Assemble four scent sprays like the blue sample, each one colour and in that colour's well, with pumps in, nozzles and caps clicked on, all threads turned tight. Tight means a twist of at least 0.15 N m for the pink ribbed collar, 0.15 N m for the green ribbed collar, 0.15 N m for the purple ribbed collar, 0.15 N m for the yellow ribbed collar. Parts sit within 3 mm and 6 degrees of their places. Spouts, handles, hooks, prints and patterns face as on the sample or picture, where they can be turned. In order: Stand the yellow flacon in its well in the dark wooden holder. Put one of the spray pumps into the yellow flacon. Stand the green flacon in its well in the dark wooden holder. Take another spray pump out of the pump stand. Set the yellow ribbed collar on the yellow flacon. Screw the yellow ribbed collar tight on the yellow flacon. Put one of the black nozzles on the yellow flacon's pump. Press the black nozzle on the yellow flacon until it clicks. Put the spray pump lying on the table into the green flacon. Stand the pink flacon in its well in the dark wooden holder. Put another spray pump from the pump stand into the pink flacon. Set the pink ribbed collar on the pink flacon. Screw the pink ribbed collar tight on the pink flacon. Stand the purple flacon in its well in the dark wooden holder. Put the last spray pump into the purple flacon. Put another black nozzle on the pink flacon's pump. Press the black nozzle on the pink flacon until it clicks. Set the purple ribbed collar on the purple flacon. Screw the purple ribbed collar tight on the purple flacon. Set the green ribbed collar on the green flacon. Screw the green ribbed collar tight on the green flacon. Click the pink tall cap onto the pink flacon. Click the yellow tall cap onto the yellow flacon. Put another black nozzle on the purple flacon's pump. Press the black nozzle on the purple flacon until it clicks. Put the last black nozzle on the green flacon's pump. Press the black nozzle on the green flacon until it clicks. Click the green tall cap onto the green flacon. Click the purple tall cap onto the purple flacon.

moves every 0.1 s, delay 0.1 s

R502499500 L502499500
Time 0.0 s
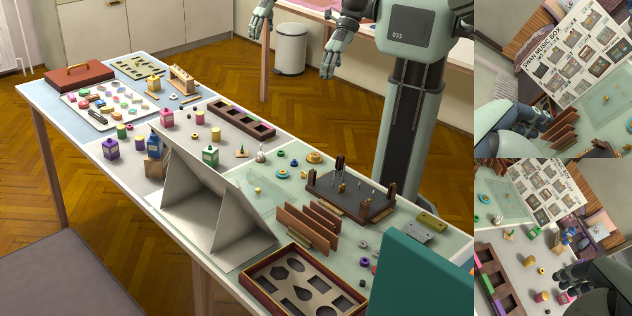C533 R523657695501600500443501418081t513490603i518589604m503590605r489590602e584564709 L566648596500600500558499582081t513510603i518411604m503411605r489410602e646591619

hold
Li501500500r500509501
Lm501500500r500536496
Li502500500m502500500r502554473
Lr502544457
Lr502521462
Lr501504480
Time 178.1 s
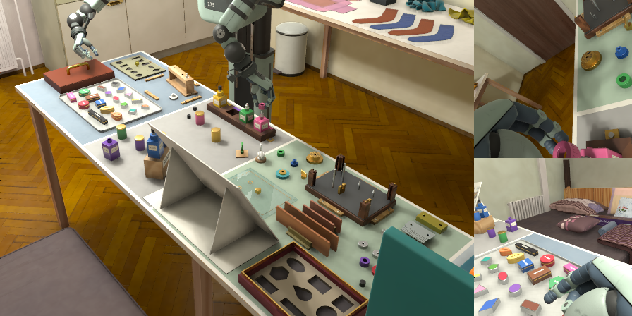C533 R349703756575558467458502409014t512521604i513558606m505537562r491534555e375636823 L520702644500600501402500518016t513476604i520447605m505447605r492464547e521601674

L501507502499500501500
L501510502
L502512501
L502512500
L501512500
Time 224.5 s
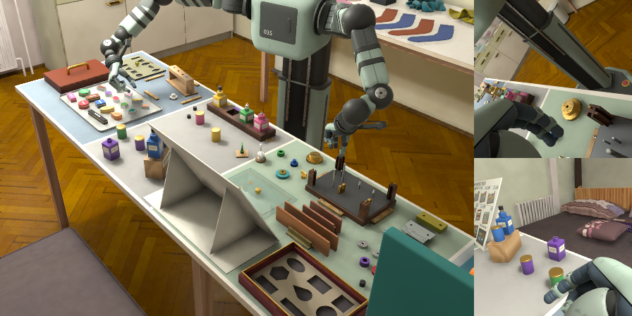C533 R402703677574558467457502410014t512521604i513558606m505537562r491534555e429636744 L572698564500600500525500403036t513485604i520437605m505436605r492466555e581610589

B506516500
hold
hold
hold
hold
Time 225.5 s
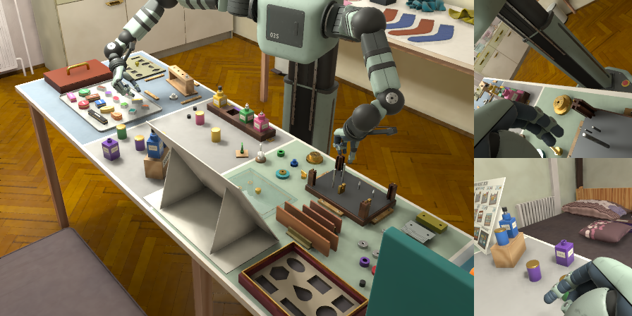C533 R407703671574558467457502410014t512521604i513558606m505537562r491534555e434636738 L576697558501600500525500403036t513485604i520437605m505436605r492466555e586610583

Rt501474500i506526499m498532539
Rt501474498i506521498m499544535
Ri505514497m500540518
Ri503507498m502525503
Ri502503499m502514500
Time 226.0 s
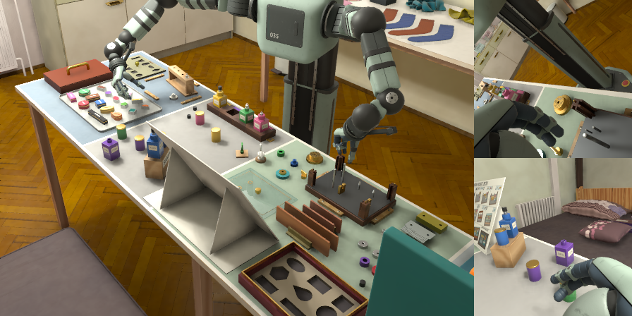C533 R406703671574558466457502410076t513492604i518586605m503576606r491534555e434636738 L576697558501600500525500403036t513485604i520437605m505436605r492466555e586610583

hold
hold
R501498496501501502500 L501502501
R500497490502501504500t500501500i500494501m500499499 L501504501
R499495480503502508500t500505501i500491501m500495499 L501506500
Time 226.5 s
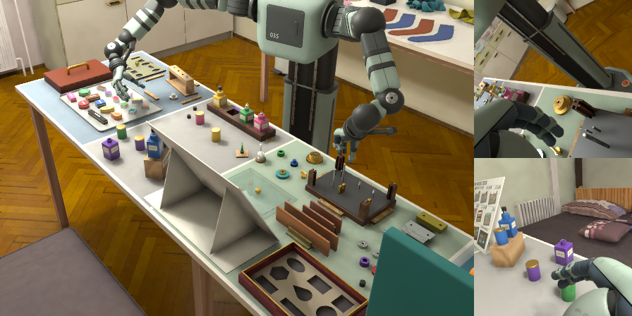C533 R406703670573559466457502410081t513490603i520589604m505590606r491534555e434635738 L576697558501600500525500403036t513485604i520437605m505436605r492466555e585610582

R499495472505503511500t500508501i500489501m500492500 L501507500
R498494465507503514500t500510501i500490500m500490500 L502506501
R497495461508504516500t500511500i500495500m500489500 L502505501
R497496460509504517500t500505500i500495500m500495500
R497497459509504517500t500504500m500495500
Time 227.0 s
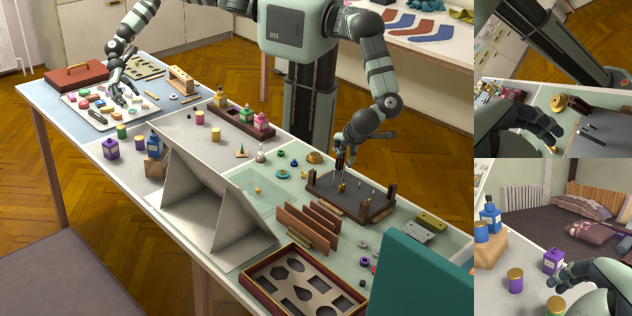C533 R404702654557577470452502412063t513501605i520575605m505578605r491534555e432624729 L576701558501600500525500403036t513485604i520437605m505436605r492466555e585612582

R497499458509504517500t500502500i500499500m500499500
R497501458509504516500t500506500i500498500m500497500r500500499
R497502458509505516500t499503500i500499500r500500501
R497502458509505516500t500503500i500498500m500498500r500499500
R497504458510504515500t500499500i499500500r500500501
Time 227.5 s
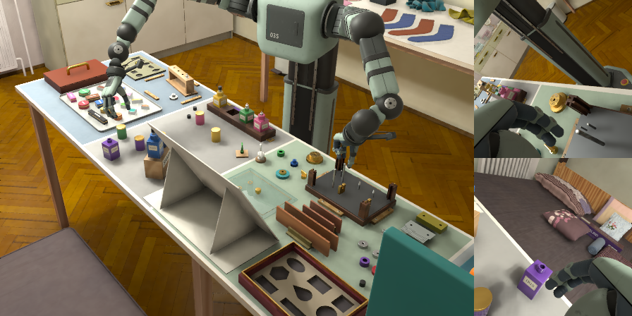C533 R401703631528594483445501417053t513507605i520572605m505573605r491534555e433614707 L576701558501600500525500403036t513485604i520437605m505436605r492466555e585612582

R497504459510504515500t500499500i500501500m500499500
R498506466508504513500t500499500i500501500
R499507473506503510500
R499506483504502506500
R500505492502501503500
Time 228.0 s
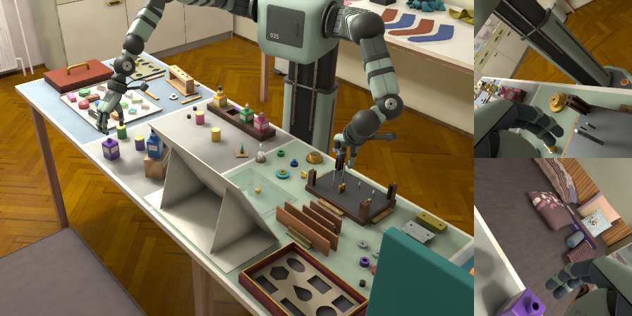C533 R398707611503600498439500421053t513507605i520572605m505572605r491534556e440614681 L577701558501600500525500403036t513485604i520437605m505436605r492466555e585612582

R500503498501500502500
hold
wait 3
L500500502
R500499502
R498499503
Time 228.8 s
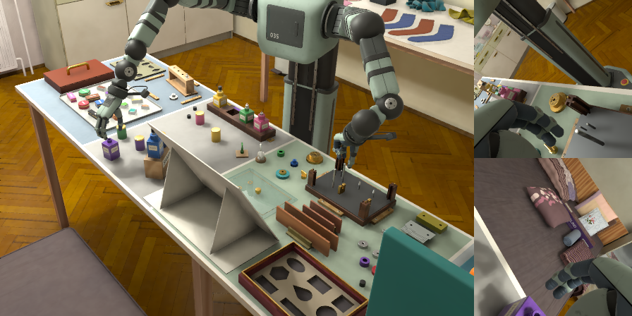C533 R398708609500600500438500421053t513507605i520572605m505572605r491534556e442616677 L576701558501600500525500403036t513485604i520437605m505436605r492466555e585612582

hold
R500500502
hold
hold
R498501501
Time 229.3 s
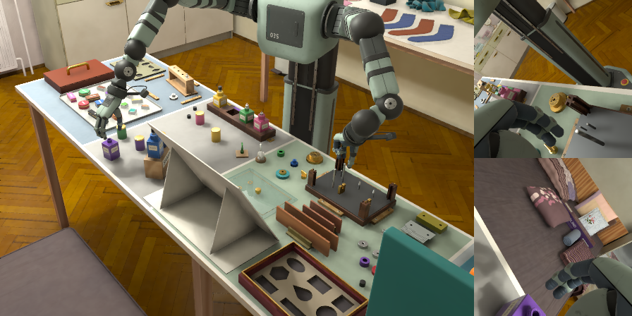C533 R397708609500600500438500421053t513507605i520572605m505572605r491534556e442616677 L576701558501600500525500403036t513485604i520437605m505436605r492466555e585612582

R496504501500501500500
R496510500
R496515500499501499500
R497519500
R499520501t500502500i500498500m500498500
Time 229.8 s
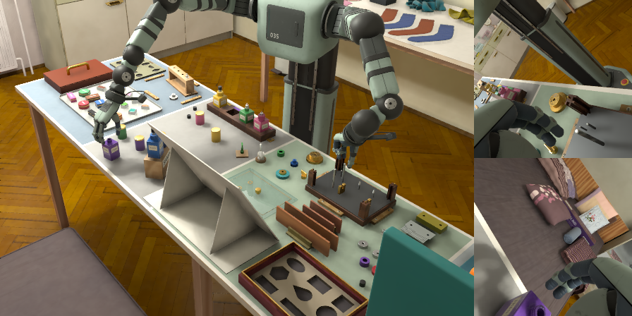C533 R395714609500600500437500422053t513507605i520572605m505572605r491534556e441621676 L576701558501600500525500403036t513485604i520437605m505436605r492466555e585612582

R500516501t500505500i500495500m500495500
R501510501i500495500
R501504501t500505500i500495500m500495500
Rt500504500i500495500m500495500
Rt500504500i500495500m500495500
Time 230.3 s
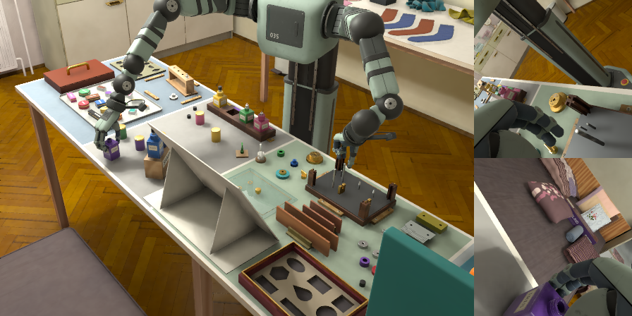C533 R394720609500600500437500422042t513512605i520566605m505567605r491534556e441627674 L576701558501600500525500403036t513485604i520437605m505436605r492466555e585612582

Rt500504500i500495500m500495500
Rt500501500i500495500m500495500
Rt500504500i500499500m500499500
Rt501513498i500496499m500496499r500500498
Rt501521495i499492498m500493497
Rt501522495i499490498m500491497r500500497
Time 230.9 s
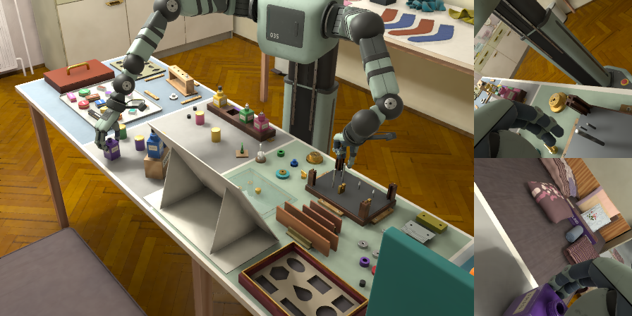C533 R394720609500600500437500422035t513515605i520562605m505563605r491534555e441627674 L576701558501600500525500403036t513485604i520437605m505436605r492466555e585612582

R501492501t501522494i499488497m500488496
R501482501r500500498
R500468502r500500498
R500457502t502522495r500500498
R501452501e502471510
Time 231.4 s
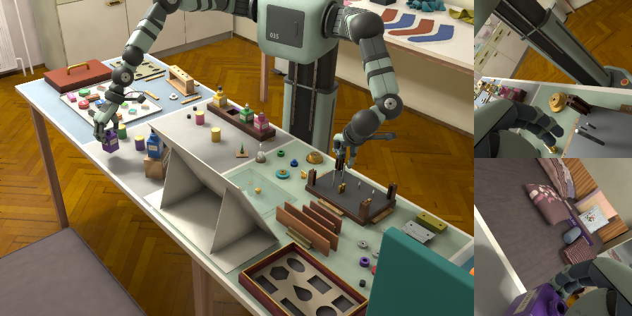C533 R394711609500600499437500422034t512516604i520562605m506562605r491534551e441621676 L576701558501600500525500403036t513485604i520437605m505436605r492466555e585612582

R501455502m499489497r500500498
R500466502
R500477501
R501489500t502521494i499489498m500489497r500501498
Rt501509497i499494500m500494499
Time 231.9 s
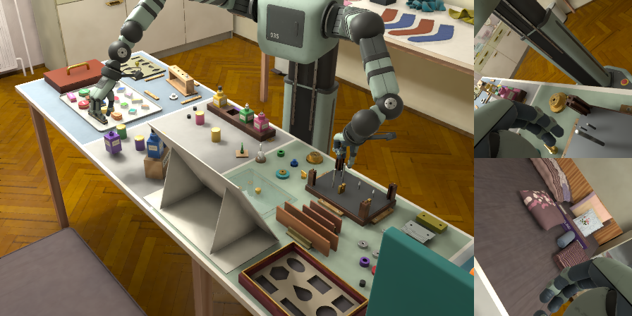C533 R394692609500600499437500422005t514534601i519551603m505552602r492534549e442608681 L576701558501600500525500403036t513485604i520437605m505436605r492466555e585612582

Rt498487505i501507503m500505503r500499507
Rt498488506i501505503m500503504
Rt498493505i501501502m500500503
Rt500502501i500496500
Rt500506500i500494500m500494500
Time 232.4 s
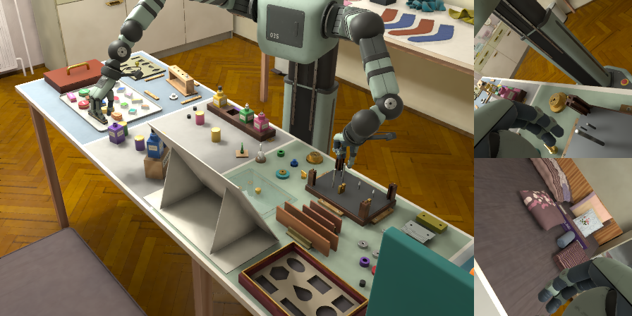C533 R394692609501600500437500422012t513528605i520553606m505552606r492533556e443607681 L576701558501600500525500403036t513485604i520437605m505436605r492466555e585612582

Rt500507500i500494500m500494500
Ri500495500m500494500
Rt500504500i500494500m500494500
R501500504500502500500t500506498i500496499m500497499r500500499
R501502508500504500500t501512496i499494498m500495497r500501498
